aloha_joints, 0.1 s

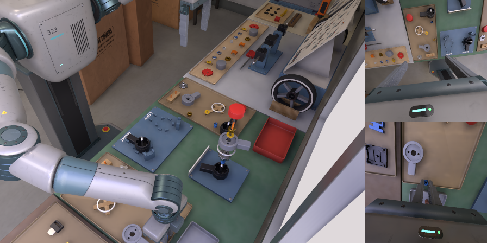R joints 91 29 -104 59 -82 79 29, 770 -291 834, 0 0 -100, 0 100 0, 15. L joints 127 49 -101 112 119 -97 63, 499 256 1134, 0 0 -100, 0 -100 0, 128. Torso joints 640. Base. Camera 941 -518 1642, -35 58 -74, 83 55 4
[2.222, 0.849, -1.755, 1.959, 2.080, -1.697, 1.105, 1.00, 1.591, 0.511, -1.813, 1.025, -1.433, 1.381, 0.500, 0.12, 0.640, 0.000, 0.000, 0.000]

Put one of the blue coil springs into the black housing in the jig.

[2.222, 0.849, -1.754, 1.960, 2.080, -1.697, 1.105, 1.00, 1.649, 0.521, -1.800, 1.048, -1.415, 1.439, 0.511, 0.09, 0.640, 0.000, 0.000, 0.000]
